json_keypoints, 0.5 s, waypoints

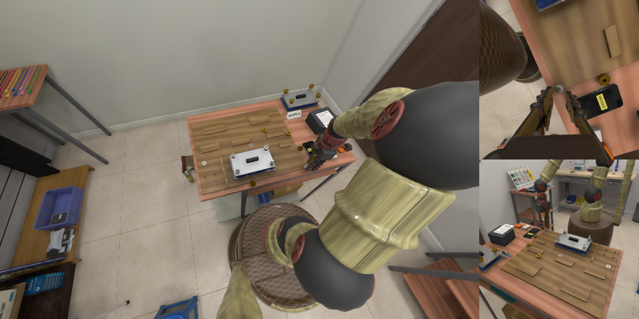R 321 -232 40, 0 0 -100, 96 -28 0, 28. Camera 37 176 763, 46 -10 -88, -21 -98 0
{"arm": {"points": [320.4, -232.6, 159.9, 297.6, -225.4, 39.9, 343.7, -238.7, 39.9]}}

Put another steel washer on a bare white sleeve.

{"arm": {"points": [319.7, -232.8, 147.3, 297.0, -224.7, 27.4, 342.7, -239.6, 27.3]}}
